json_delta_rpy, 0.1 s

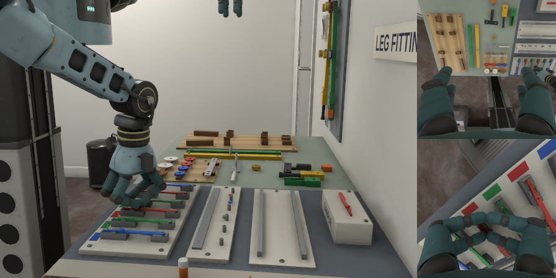R 272 -252 10, -7 5 -100, 62 79 0, 0, tips 19 -7 108, 19 7 108, -19 8 109, -19 -8 109. L 434 125 409, 0 0 -100, 0 -100 0, 112, tips 19 66 131, 19 -66 131, -19 -66 131, -19 66 131. Base. Camera 515 -957 316, -13 97 -23, 99 13 -1

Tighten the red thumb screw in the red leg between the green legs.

{"right": {"position": {"x": 0.7, "y": 0.4, "z": 0.0}, "rotation": {"roll": 0.0, "pitch": 0.2, "yaw": -2.1}, "thumb": {"thumb_x": 0.0, "thumb_y": -1.5, "thumb_z": -0.5}, "middle": {"middle_x": 0.0, "middle_y": 0.9, "middle_z": -0.2}, "ring": {"ring_x": 0.0, "ring_y": -1.0, "ring_z": -0.1}}}
